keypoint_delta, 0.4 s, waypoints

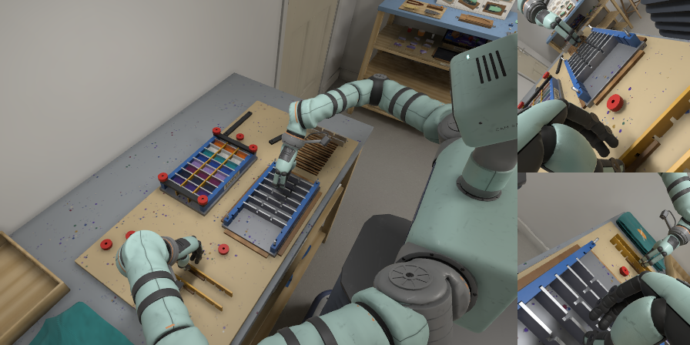R 104 697 606, -1 100 -2, -54 -2 -84, 11, tips 13 28 104, 20 51 105, 5 51 105. L -127 728 368, 0 100 0, -54 0 -84, 11, tips 12 -27 105, 20 -51 105, 6 -51 105. Base. Camera 784, 4 73 68, 100 -5 0

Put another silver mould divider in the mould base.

R585510640505499507500500499t500500500i500500500m500500500 L500500500498500496502500504t500500500i500500500m500500500 B500500500
